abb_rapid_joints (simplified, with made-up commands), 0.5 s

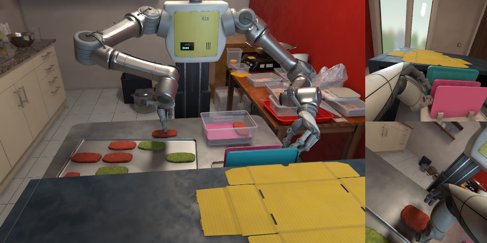R joints 70 50 -85 115 113 -84 -107, 431 -169 53, -2 0 -100, -100 -2 2, 77, tips 11 4 134, 26 98 136, 7 98 135, -11 43 71. L joints 25 49 -33 100 38 -30 71, 730 255 118, 28 -68 -68, -96 -22 -18, 14, tips 16 -35 134, 25 -66 135, 7 -66 135, -11 -43 71. Torso joints 841. Base. Camera 1420 -132 614, -87 4 -48, 5 100 -1
T_ROB_R: MoveAbsJ [70.4,50.1,-85.2,115.4,112.6,-83.7,-107.4], v10, fine, tool0;
T_ROB_R: g_MoveTo 77.1;
T_ROB_R: Set_thumb [11.0,4.3,134.2];
T_ROB_R: Set_index [25.6,97.5,135.6];
T_ROB_R: Set_middle [7.1,97.6,135.5];
T_ROB_R: Set_ring [-10.8,43.2,71.4];
T_ROB_L: MoveAbsJ [25.1,48.8,-32.6,100.0,37.7,-30.5,70.5], v10, fine, tool0;
T_ROB_L: g_MoveTo 14.4;
T_ROB_L: Set_thumb [16.0,-35.2,134.0];
T_ROB_L: Set_index [25.4,-65.6,135.3];
T_ROB_L: Set_middle [6.7,-66.1,135.5];
T_ROB_L: Set_ring [-10.8,-43.3,71.3];
Set_torso [841.3];
Set_base [0.0,0.0,0.0];

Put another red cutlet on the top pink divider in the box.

T_ROB_R: MoveAbsJ [69.2,48.8,-86.0,114.1,111.2,-83.5,-107.6], v30, fine, tool0;
T_ROB_R: g_MoveTo 71.3;
T_ROB_R: Set_thumb [12.0,7.3,134.3];
T_ROB_R: Set_index [25.6,93.5,135.6];
T_ROB_R: Set_middle [7.1,92.6,135.5];
T_ROB_R: Set_ring [-10.8,43.2,71.6];
T_ROB_L: MoveAbsJ [25.2,48.8,-32.7,99.8,37.9,-30.4,70.4], v10, fine, tool0;
T_ROB_L: g_MoveTo 14.3;
T_ROB_L: Set_thumb [16.2,-35.0,134.0];
T_ROB_L: Set_index [25.4,-65.7,135.4];
T_ROB_L: Set_middle [6.6,-66.6,134.7];
T_ROB_L: Set_ring [-10.8,-43.3,71.2];
Set_base [-0.1,-0.2,0.0];
